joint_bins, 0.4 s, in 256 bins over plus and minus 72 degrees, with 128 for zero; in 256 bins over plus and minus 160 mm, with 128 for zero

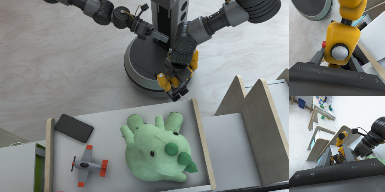R joints 94 -5 -110 112 5 -11 -140, 292 270 361, -25 93 -27, 59 36 72, 38. L joints -33 129 18 132 -47 9 139, 395 393 282, 7 -8 -99, 24 97 -6, 70. Torso joints 644. Camera 821 659 1280, -26 -30 -92, -61 79 -8

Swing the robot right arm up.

129 141 127 139 128 129 124 231 156 106 101 126 113 126 77 139 127
